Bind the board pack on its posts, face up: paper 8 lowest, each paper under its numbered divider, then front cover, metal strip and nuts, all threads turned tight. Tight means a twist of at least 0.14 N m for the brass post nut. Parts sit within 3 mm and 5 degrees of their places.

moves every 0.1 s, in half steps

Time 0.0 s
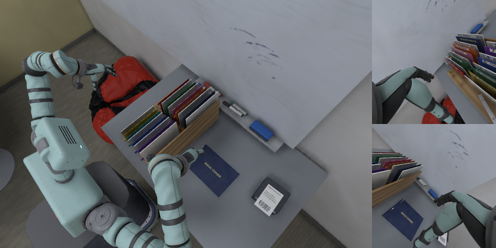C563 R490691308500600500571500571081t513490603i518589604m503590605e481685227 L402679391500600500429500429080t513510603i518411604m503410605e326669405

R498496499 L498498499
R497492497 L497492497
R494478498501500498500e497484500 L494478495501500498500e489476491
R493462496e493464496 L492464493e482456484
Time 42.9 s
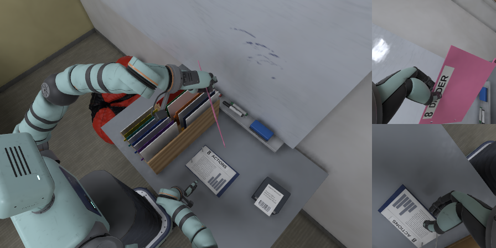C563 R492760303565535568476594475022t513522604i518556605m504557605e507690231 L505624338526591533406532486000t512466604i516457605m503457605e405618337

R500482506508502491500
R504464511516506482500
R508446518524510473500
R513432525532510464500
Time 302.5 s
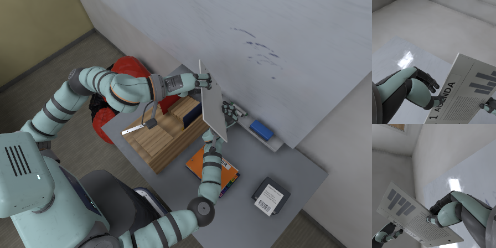C563 R517654338462408502591463517000t512534604i518544606m504546605e498692266 L502620337556574537422563493017t513476604i517447605m503447605e406637358

R482546484493496529500t506530483 L455508524502510504500t500499500
R476566479489492543500 L458550557502516507500t500498500
R473578476485490551500 L461578578501522508500
R471584475482490551500e495552451 L462590586501524508500
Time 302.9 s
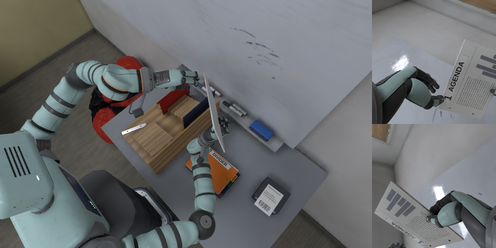C563 R514668334491401509597494524000t513534604i518544606m504546605e499702256 L493630347557576531420559503015t513475604i517447605m503447605e397646372

R471584472482490551500e491548452 L463594587502522510500
R473584471481490549500e488548453 L463594585504522511500
R474584469478490550500 L464594580503524508500
R474584469476490548500 L464594580503522508500
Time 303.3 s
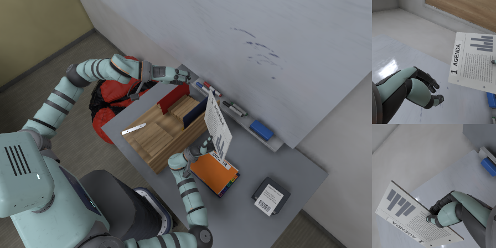C563 R510688328529408526589536529000t513534604i518544606m504546605e496713244 L486651366557579523418554519015t513474604i517447605m503447605e382663385

R475584470475490547500 L464594583505522510500
R478586470472490547500 L466596582506522508500
R478586470470490546500e489522455 L467596580505522507500
R478586470469490545500e492514458 L467596580506522508500
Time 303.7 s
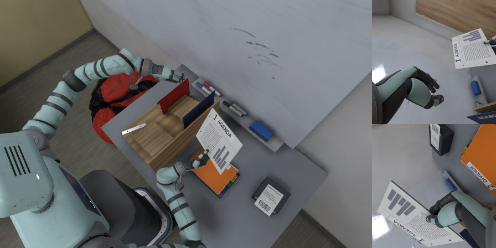C563 R506709322556432547567571523000t513534604i518544606m504546605e493720233 L478673384556582516419548535015t513474604i517447605m503447605e369677390

R480588472466490545500e490510460 L467596580506522508500
R480590472465490543500e490506462 L468596579508522507500
R481590470464492541500e495502466 L468596576508522507500
R483588471464492538500 L468596576508522507500
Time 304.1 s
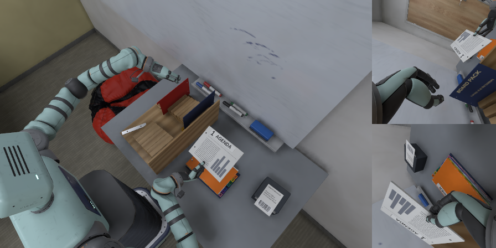C563 R502729317568464564542591507000t513534604i518544606m504546605e491722224 L472693400554583511424543548015t513474604i517447605m503447605e366689388

R487582478470492532500 L468598576509522505500
R492572485479494521500 L468598576510520506500
R494554492488496511500 L472592568509518505500
R498536496 L478584555506514505500
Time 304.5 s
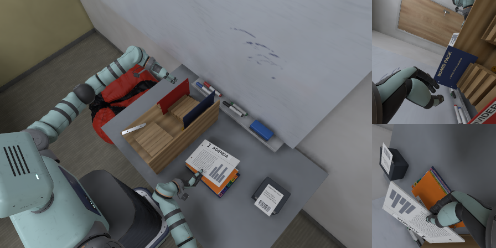C563 R499749314569492572522597489000t513534604i518544606m504546605e490722221 L465718419552585506432537564015t513474604i517447605m503447605e374694385

R500520497 L484568534505510504500
L491546511
Rt506530484i497477487m500491496 L496522499503500503500
L497506497
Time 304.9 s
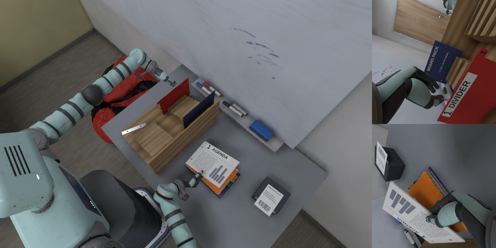C563 R499752313569493572521597489000t513534604i518544606m504546605e490722221 L463730423551586505435535567015t513474604i517447605m503447605e383691382

hold
hold
hold
hold
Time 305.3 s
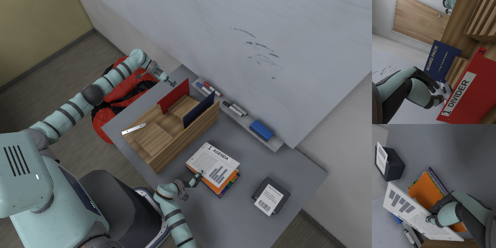C563 R499752313569493572521597489000t513533605i518543605m504546605e490722221 L463730424551586505435535567015t513474604i517447605m503447605e384691381

L498494493
hold
R501496498 L498494493
hold
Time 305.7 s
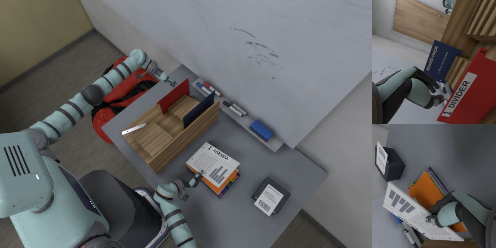C563 R499752313569493572521597489000t513533605i518543605m504546605e490722221 L463730423551586505435534567015t513474604i517447605m503447605e383691382

R498498499
Rt507531483
hold
hold
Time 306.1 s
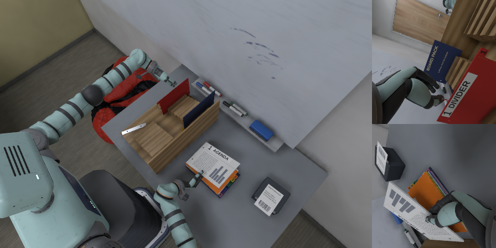C563 R500752313569493572521597489000t513533605i518543605m504545605e490722221 L463730423551586505435534567015t513474604i517447605m503447605e383691382

Le511504494
hold
hold
hold
hold
